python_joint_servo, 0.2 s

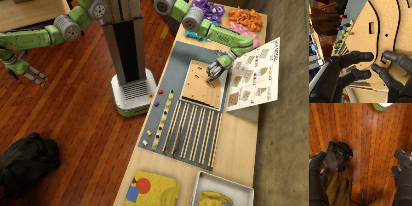R joints 62 -21 88 50 109 161 -11, 268 -548 223, 0 0 -100, 54 84 0, 126, tips 18 -74 147, 18 74 147, -18 74 147, -18 -74 147. L joints 49 13 47 29 108 -152 -55, 462 388 128, 19 -75 -64, -10 63 -77, 17, tips 18 47 135, 18 14 126, -18 13 126, -18 31 147. Torso joints 790. Base. Camera 943 -100 1028, -41 14 -90, 29 96 1
right.servo_j([1.082, -0.360, 1.530, 0.875, 1.898, 2.802, -0.187])
right.gripper.move(0.126)
right.move_thumb(0.018, -0.074, 0.147)
right.move_index(0.018, 0.074, 0.147)
right.move_middle(-0.018, 0.074, 0.147)
right.move_ring(-0.018, -0.074, 0.147)
left.servo_j([0.848, 0.219, 0.813, 0.503, 1.880, -2.653, -0.958])
left.gripper.move(0.017)
left.move_thumb(0.018, 0.047, 0.135)
left.move_index(0.018, 0.014, 0.126)
left.move_middle(-0.018, 0.013, 0.126)
left.move_ring(-0.018, 0.031, 0.147)
torso.move(0.790)
base.move(0.000, 0.000, 0.000)

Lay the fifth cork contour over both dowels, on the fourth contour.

right.servo_j([1.082, -0.357, 1.528, 0.874, 1.899, 2.802, -0.186])
left.servo_j([0.760, 0.081, 0.883, 0.716, 1.785, -2.546, -0.994])
left.move_thumb(0.018, 0.048, 0.134)
left.move_index(0.018, 0.013, 0.125)
left.move_ring(-0.018, 0.032, 0.147)
